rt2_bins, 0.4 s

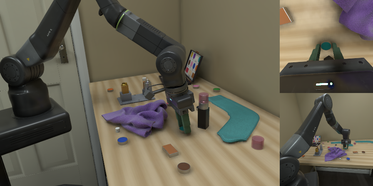R 420 -511 19, 16 -6 -99, 36 93 0, 36. Base. Camera -64 -1005 391, 52 79 -34, 82 -57 -8

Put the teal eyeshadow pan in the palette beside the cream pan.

0 128 129 133 128 128 128 193 128 128 128
